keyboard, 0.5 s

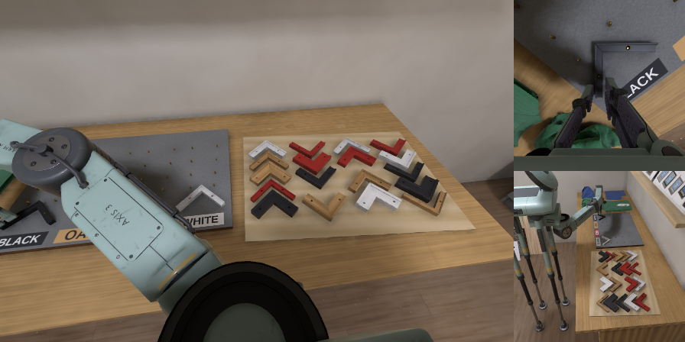R -649 463 243, 0 100 0, 78 0 -62, 19. Base. Head -8 50. Camera 524, 0 77 64, 100 0 0

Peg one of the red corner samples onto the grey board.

> d63 r21 w9
